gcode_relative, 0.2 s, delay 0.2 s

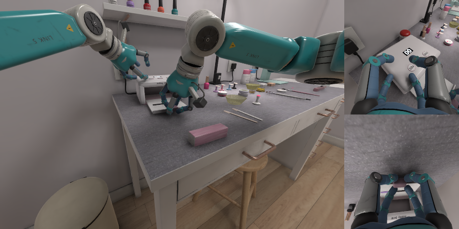R 487 -228 772, 46 6 -88, 67 63 39, 23, tips 0 -19 120, 16 0 120, 0 18 119, -22 0 122. L 652 -185 876, 53 -71 -47, -35 -68 64, 53, tips 0 30 123, 30 0 123, 0 -37 125, -32 0 124. Camera 160 -45 917, 80 -44 -41, -48 -88 0

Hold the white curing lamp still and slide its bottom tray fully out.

T1 G91 G1 X0.0 Y0.0 Z0.0 A0.0 B0.0 C0.0 S8.8
T1 M100 (thumb) 0.0 -3.1 2.0
T1 M100 (index) 4.1 0.0 3.0
T1 M100 (middle) -1.0 3.0 3.0
T1 M100 (ring) -1.1 0.0 2.0
T2 G91 G1 X-11.4 Y7.1 Z-6.0 A-2.1 B-1.8 C0.1 S62.1
T2 M100 (thumb) 0.0 2.8 0.0
T2 M100 (index) 2.5 0.0 0.0
T2 M100 (middle) 0.0 1.1 -0.1
T2 M100 (ring) -2.5 0.0 0.7
